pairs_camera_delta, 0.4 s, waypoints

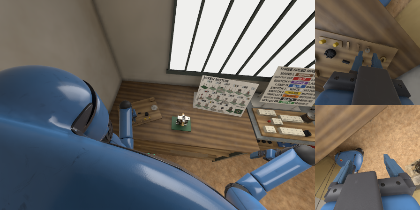R 592 318 650, 0 53 85, 87 42 -27, 94. L -205 126 933, 0 53 85, -93 31 -19, 29. Base. Head 30 58. Camera 921, 0 -53 -85

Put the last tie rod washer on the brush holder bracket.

R: position x=+0 y=+0 z=+0 | L: position x=+0 y=+11 z=+18 rotation rx=+0.0 ry=-0.4 rz=+0.3 | base forward=+0 left=+0 turn_left=+0.0
